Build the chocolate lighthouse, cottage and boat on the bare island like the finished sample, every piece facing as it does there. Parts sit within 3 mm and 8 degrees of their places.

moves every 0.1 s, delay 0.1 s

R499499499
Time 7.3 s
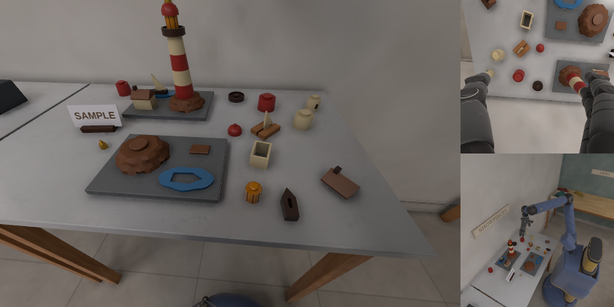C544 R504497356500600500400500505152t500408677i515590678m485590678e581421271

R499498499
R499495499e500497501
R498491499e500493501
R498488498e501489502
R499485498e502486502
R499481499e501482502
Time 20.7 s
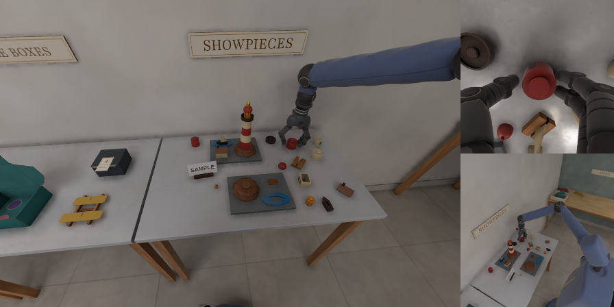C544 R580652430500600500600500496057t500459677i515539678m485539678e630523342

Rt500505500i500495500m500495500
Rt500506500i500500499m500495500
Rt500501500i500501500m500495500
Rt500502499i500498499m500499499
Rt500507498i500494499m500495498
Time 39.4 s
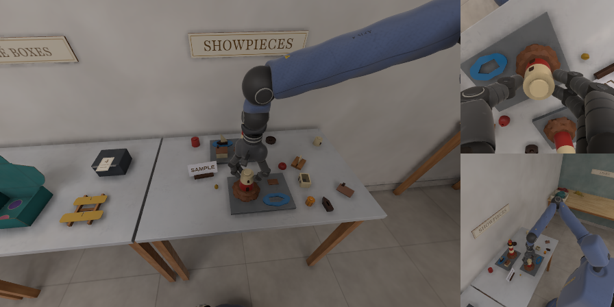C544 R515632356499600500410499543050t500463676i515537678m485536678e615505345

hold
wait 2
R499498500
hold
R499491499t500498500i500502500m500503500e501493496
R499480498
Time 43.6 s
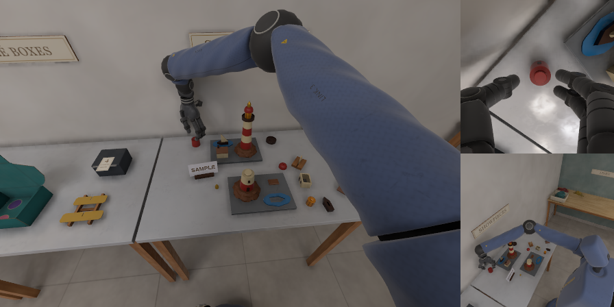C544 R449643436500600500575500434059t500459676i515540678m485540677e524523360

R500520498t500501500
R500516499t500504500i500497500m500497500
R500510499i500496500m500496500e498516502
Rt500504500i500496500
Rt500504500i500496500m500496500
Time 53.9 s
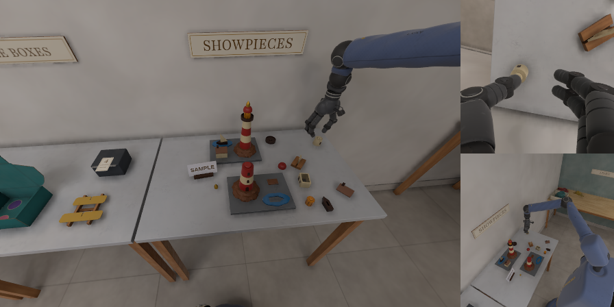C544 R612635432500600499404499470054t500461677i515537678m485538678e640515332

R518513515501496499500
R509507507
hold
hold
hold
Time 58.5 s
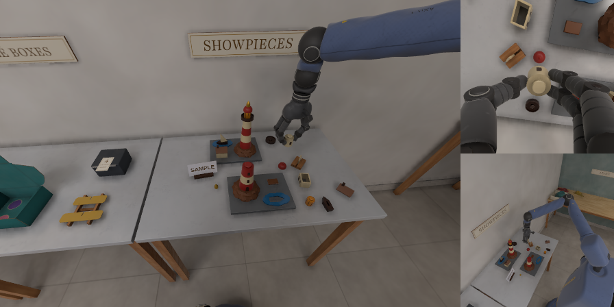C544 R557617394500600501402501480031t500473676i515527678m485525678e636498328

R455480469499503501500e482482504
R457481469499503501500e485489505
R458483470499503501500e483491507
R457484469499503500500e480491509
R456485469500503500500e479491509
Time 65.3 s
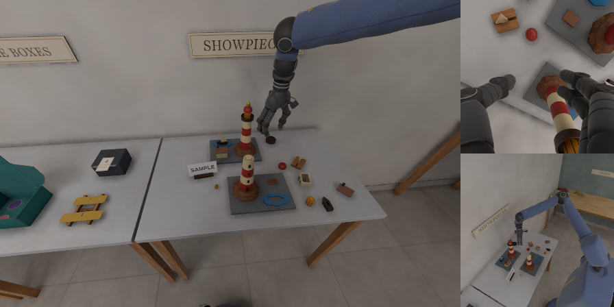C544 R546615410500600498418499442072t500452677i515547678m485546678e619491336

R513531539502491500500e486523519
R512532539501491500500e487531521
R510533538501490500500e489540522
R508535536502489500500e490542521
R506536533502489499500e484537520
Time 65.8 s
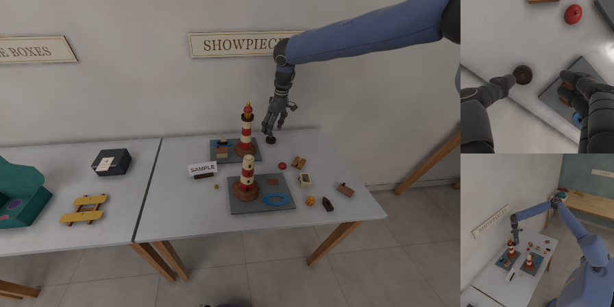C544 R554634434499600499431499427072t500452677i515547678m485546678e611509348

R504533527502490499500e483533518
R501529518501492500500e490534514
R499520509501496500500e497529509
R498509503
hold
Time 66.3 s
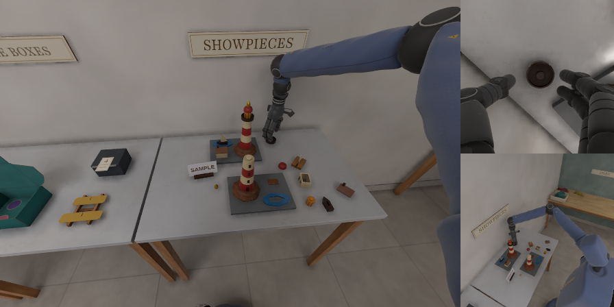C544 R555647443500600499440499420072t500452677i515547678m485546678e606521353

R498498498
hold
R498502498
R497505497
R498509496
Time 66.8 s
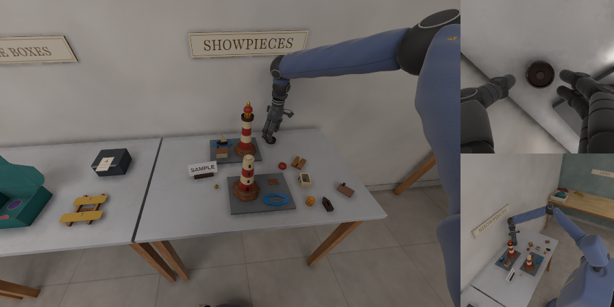C544 R555648442500600500440500420072t500452677i515547678m485546678e607522354

R499511497
R499512498t500502500i500499500m500499500
R499510499t500505500i500496500m500496500
R499506499t500501500i500499500m500499500
Rt500504500i500496500m500496500
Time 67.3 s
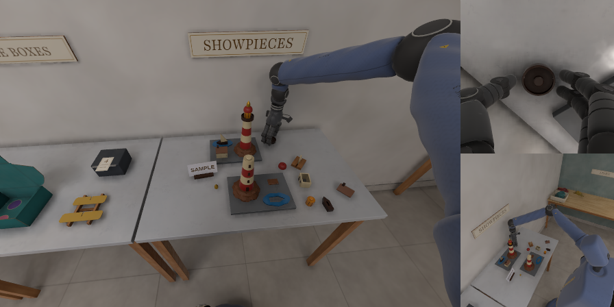C544 R555655442500600500440500420067t500455677i515545678m485544678e607526354

Rt500501500i500499500m500499500
Rt500504500i500496500m500496500
Rt500505500i500495500m500495500
Rt500505500i500495500
Rt500505500i500495500m500495500
Rt500505500i500495500m500495500
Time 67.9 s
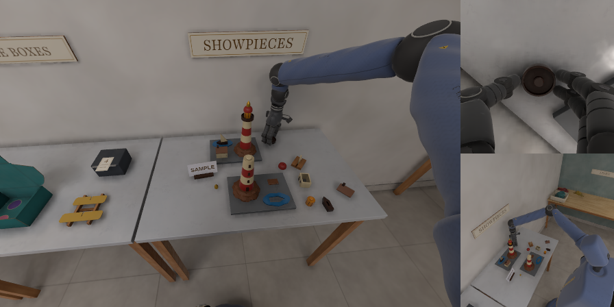C544 R555654442500600500440500420055t500461677i515539678m485539678e607526354

Rt500505500i500495500m500495500
Rt500501500i500499500m500495500
Rt500503499i500498499m500499500
Rt500506498i500496499m500497499
Rt500509498i500494499m500495499
R499497499
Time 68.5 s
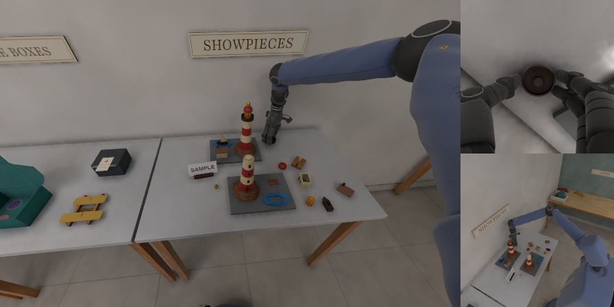C544 R555655442500600500440500420050t500464676i515537678m485536678e607526354

R498488498i500493499m500494499
R497477495
R494466485
R491460475e511475489
R487457469e512473487
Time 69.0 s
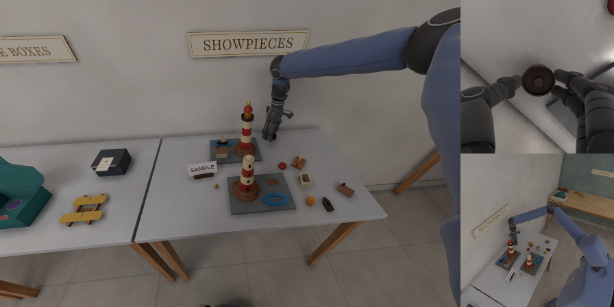C544 R552642436500600500440500420049t500464676i515536678m485536678e611517350

R484459465e511476487
R482462463e511478487
R481464463e509479488
R480465461e508481488
R478465460e506482489
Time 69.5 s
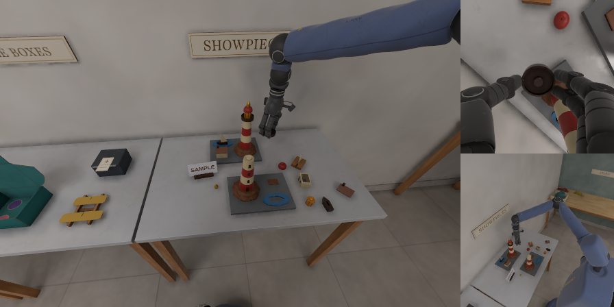C544 R543622417500600501440501420049t500464676i515536678m485536678e618503342

R477467459e504482490
R476469459e499474488
R475470459e494468487
R474471459e494473489
R473473458e496481491
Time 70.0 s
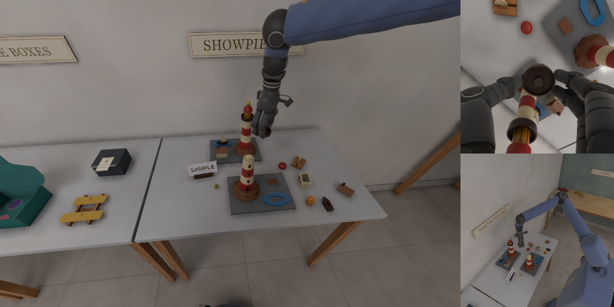C544 R531606395500600501440501420049t500464676i515536678m485536678e618489335

R472476457e496485493
R471478457e494488496
R469480457e492489498
R467485457e490491500
R468491458e488493502
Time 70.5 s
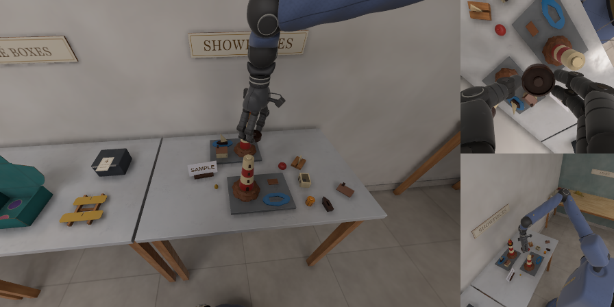C544 R516595372500600501440501420049t500464676i515536678m485536678e613480333

R475502467e490500505
R482509478e493505507
R490507489
hold
hold
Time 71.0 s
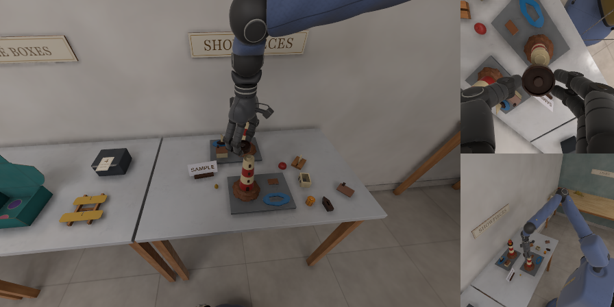C544 R508597362501600500440500420049t500464676i515536678m485536678e609480335

R499499498
hold
hold
hold
R498500499
hold
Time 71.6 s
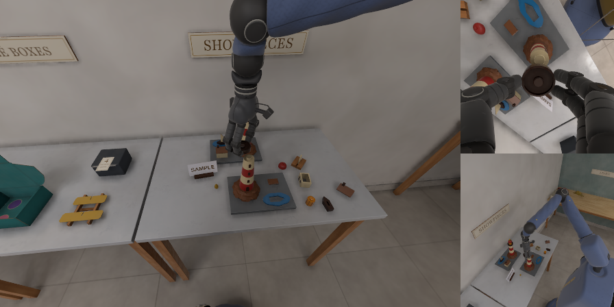C544 R508597362500600499440500420049t500464676i515536678m485536678e609480335

hold
hold
R504501495
R509503491
R511503489
R510503490499500501500
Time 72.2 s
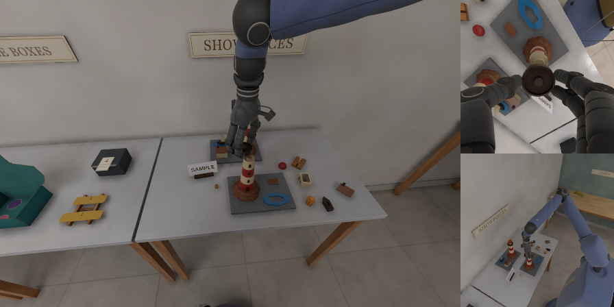C544 R511599360500600500440500420049t500464676i515536678m485536678e613481334

R507503493
R503503496
R500503498
R499503498500500499500
R499504498
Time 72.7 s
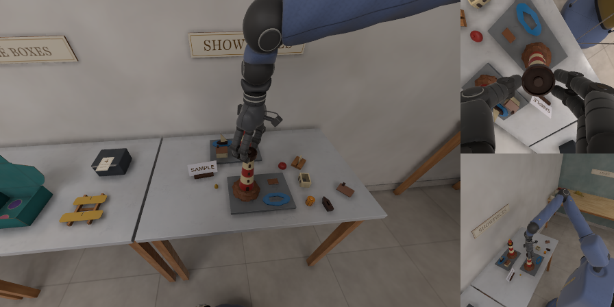C544 R514601357499600499440498420049t500464676i515536678m485536678e615483334

R500505499
R500505499
R499504499
hold
R499501499
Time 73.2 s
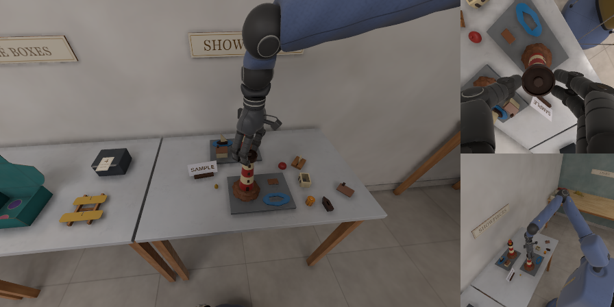C544 R514604357500600499440499420049t500464676i515536678m485535678e615485335

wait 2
Rt500507499i500494499
Rt500500502i500502502m500503502
Rt500478506i500516504m500516504
Rt500461504i500538503m500534504
Rt500452498i500543499m500549498
Ri500532497m500538496
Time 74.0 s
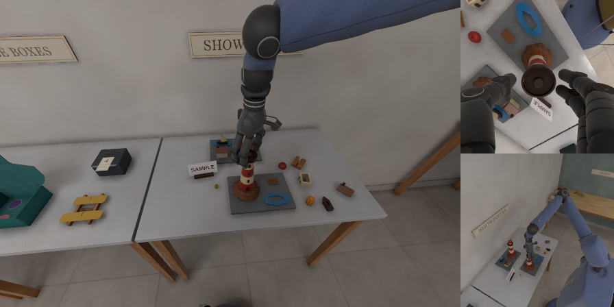C544 R514604357500600498440499420103t500435682i515562683m485560683e615485335

Rt500483496i500516497
Rt500493498i500511497m500508498
Rt500496499i500507498
R498498499t500502499i500498499m500497500
R499489499t500511500i500489500m500488500
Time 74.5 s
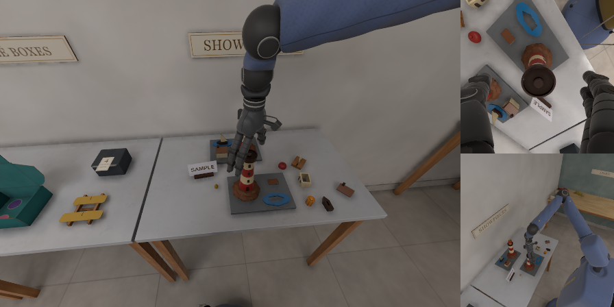C544 R514604357500600499440499420152t500409677i515589678m485591678e615485335

R501483498t500511500i500489500e506491492
R512492491t500510499i500490499m500490499e515496489
R524507484t500507499i500490499m500490499e526506489
R532519483t500506500i500489500m500489500e533515490
R534524485t500506500i500488500m500488500e533519490
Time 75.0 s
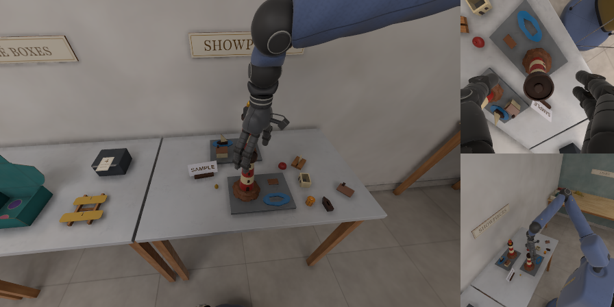C544 R521603353500600499440499420124t500425677i515571678m485572678e624485330

R534527487t500507500i500488500m500488500e532521490
R533526488t500507500i500488500m500488500
R533526488t500508500i500488500m500488500
R534526490501500499500t500508500i500488500m500488500
R535526491t500509499i500488494m500488496e533521484
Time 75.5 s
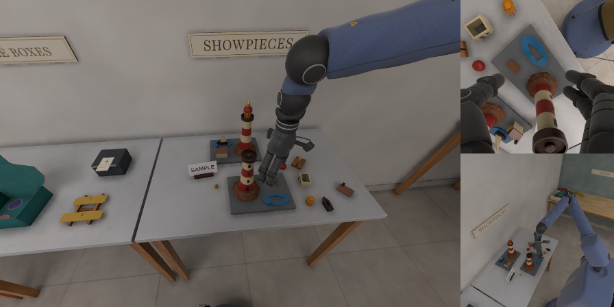C544 R540618347500600499440499420096t500435677i515553678m485554678e641497323

R535526492t500509500i500488489m500488491e531522483
R535526493t500510500i500487483m500487484e533523481
R535526495t500510500i500490488m500489486e532525480
R536525496t500512493i500497493m500496492e531525478
R535525497t500512487i500498498m500497497e529525478
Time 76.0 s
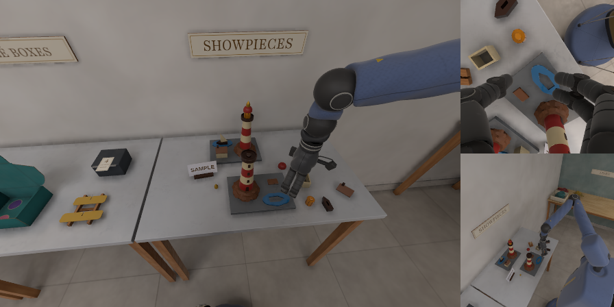C544 R560633344500600499440499420061t500450676i515533661m485534662e657509313

R534524498t500512483e527524478
R531523498t500509492i500498500m500499499e524522479
R524521499t500501503i500497499m500498499e518519484
R516516499t500498503i500500501m500499500e514515488
R507508500t500501496i500501500m500500501e507508494
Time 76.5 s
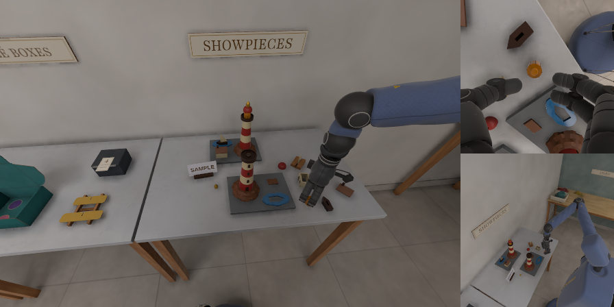C544 R576646344500600499440499420045t500464664i515531660m485532660e667519304

Rt500500497i500501500m500499500
R499498499t500502497i500498499m500498499
Rt500500499i500499500m500500499
Rt500502498i500498500m500499500
Rt500504498i500498500m500498500
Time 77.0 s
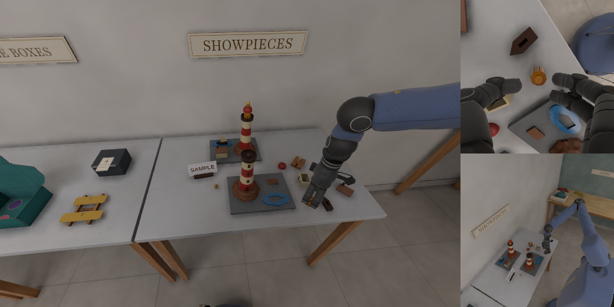C544 R578648344500600500440500420043t500465660i515531660m485531659e668519304

Rt500504498i500497499m500497499
Rt500500499i500502500m500502500
R499498500m500503501
hold
hold
R499499499
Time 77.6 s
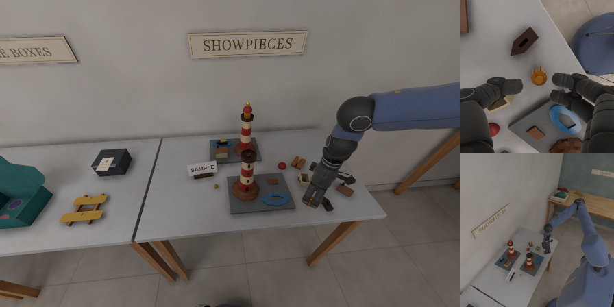C544 R578647344500600500440500420043t500466658i515531660m485532660e668519304

R499502499
R498508499
R498514499
R498517499
R499516499t500503500m500499500
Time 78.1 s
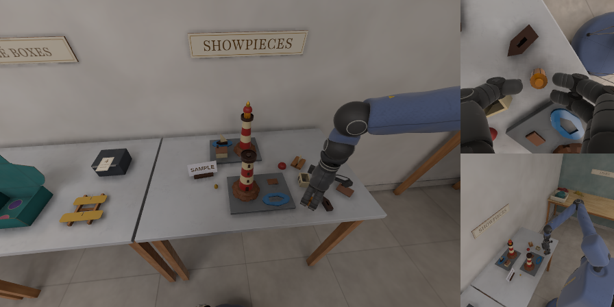C544 R577653344500600499440500420043t500466658i515532660m485532660e667523306

R499513499t500505499i500498499m500498499
R499508499t500502500i500500501m500499500
Rt500502500i500498500m500498500
Rt500503499i500497499m500497499
Rt500502501i500497500m500497500
Rt500503501i500496501m500495501
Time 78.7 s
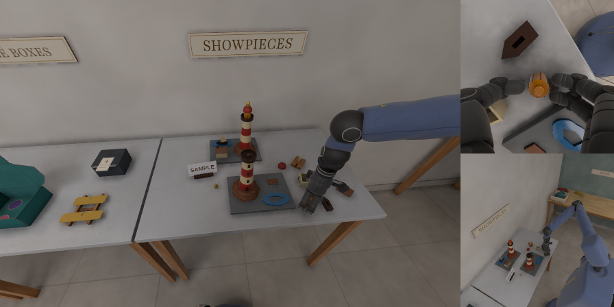C544 R577658344500600500440500420034t500472658i515529659m485528659e667526307

Ri500496501m500496501
Rt500503500i500495500m500495500
Rt500503500i500495500m500495500
Rt500503500i500495500m500495500
Rt500503500i500495500m500495500
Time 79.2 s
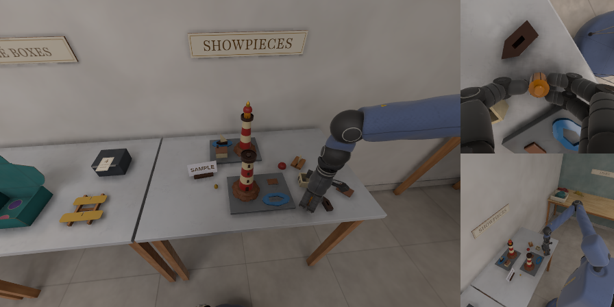C544 R577658344500600500440500420025t500475659i515523660m485522660e667526307

Rt500503500i500499500m500495500
Rt500498500m500495500
Rt500500499i500499499m500499499
Rt500502498i500496498m500499498
Rt500504498i500497499
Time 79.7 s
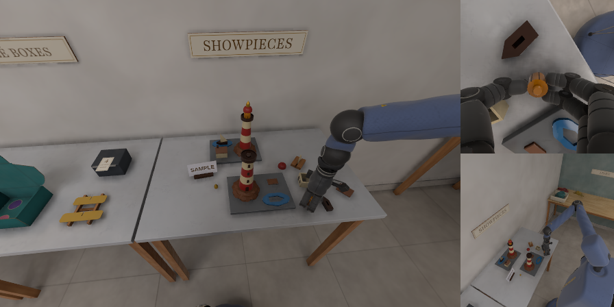C544 R577658344500600500440500420022t500475658i515521660m485518660e667526307

R499497499t500503499m500499499
R498488499e501493496
R497477500501501500500t500503499m500498499e501486493
R493465502501502500500i500497499
R488456503500504500500i500496499m500497499
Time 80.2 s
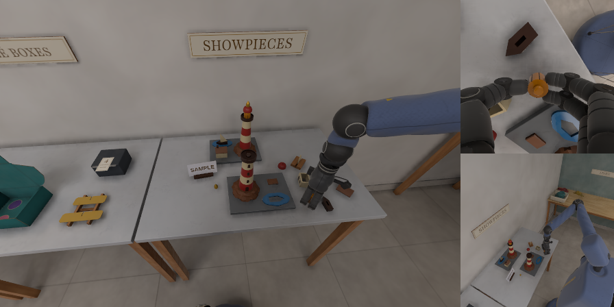C544 R576649344500600501439500421021t500476658i515521660m485519660e667520305

R481453505499507500500t500504499e491474501
R477453507499510500500e485471506
R473454508500510500500t500505498i500496498m500496499e482472508
R470456509500510500500i500495498e480473510
R468458509500510500500e477474512
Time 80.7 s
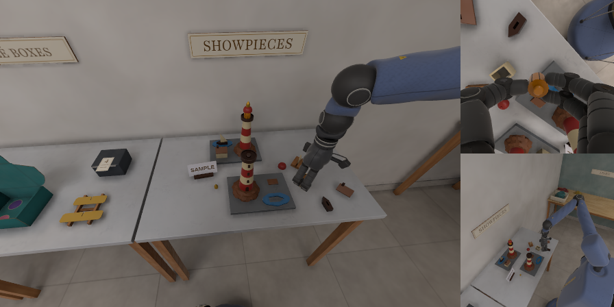C544 R564624348500600501426500432020t500477658i515520660m485518660e658504309

R465458510500510500500e475473513
R463461510499510500500e473475515
R461464510499510500500e471474514
R459467511500510500500e464463510
R458469511500510500500e462464509
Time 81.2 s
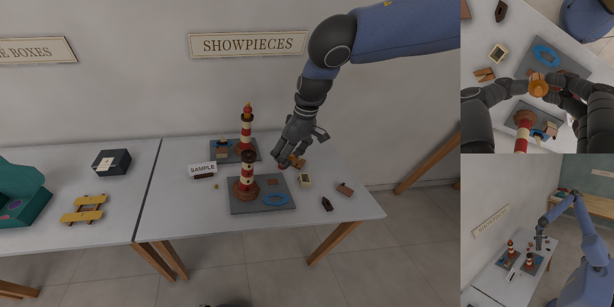C544 R546606353500600500416500446020t500477658i515520660m485518660e645491316

R456471511500511500500e464476514
R453476510500513501500e465485517
R452484511500515501500e463491521
R453492510500515500500e463496523
R463502507501513500500e472504521
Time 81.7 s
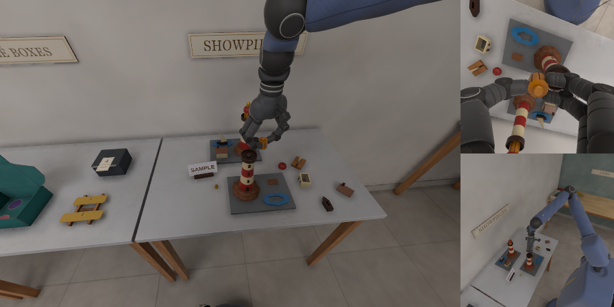C544 R520594360501600500404500471020t500477658i515520660m485518660e618476327

R476510503501510501500e483509516
R489508501500505501500
R497502499500502501500
hold
hold
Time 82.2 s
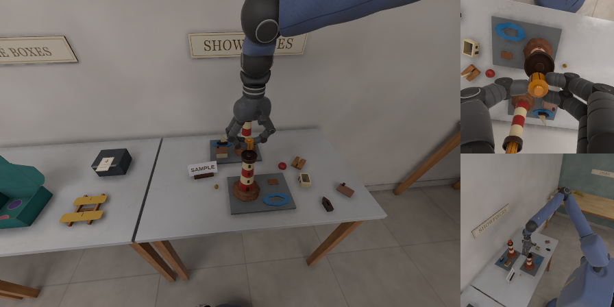C544 R514597361500600500402500481020t500477658i515520660m485518660e613478331

hold
hold
R499501495500500501500
R500503491499501502500
R501503490499502502500
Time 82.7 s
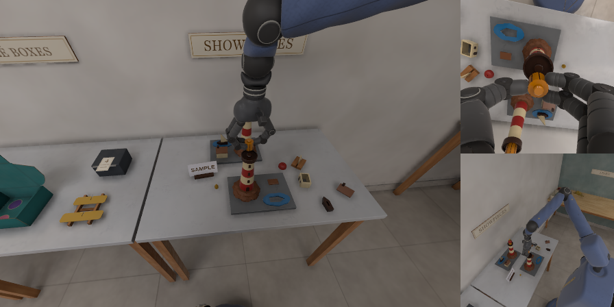C544 R514598360498600499402498481020t500477658i515520660m485518660e615479331

R501503491499501502500
R500504493t500504499i500495497m500496498
R499504496500501501500
R498503498
R499503499
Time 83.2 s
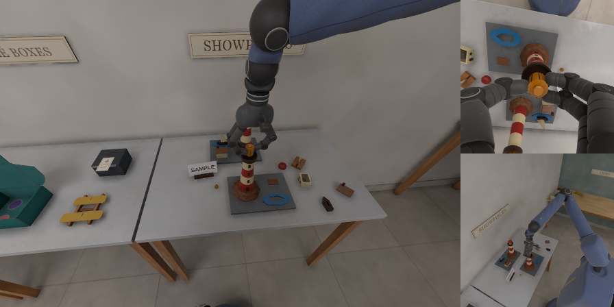C544 R514600357496600499402496483020t500477658i515520660m485518660e618482331

R500505499
R500506499
R499505499
R499504499
hold
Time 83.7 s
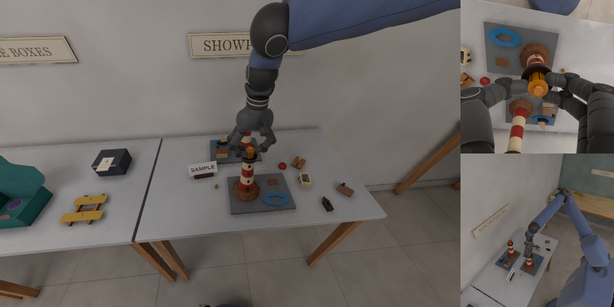C544 R514603357496600498402496483020t500477658i515520660m485518660e618484332

R499500499
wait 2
Rt500502500i500497499m500498499
Rt500500501i500499500m500499500
Rt500498500i500501500m500502500
Rt500497500i500503500m500503500
Rt500496500i500504500m500504500
Rt500492500i500508500m500510500
Rt500495500
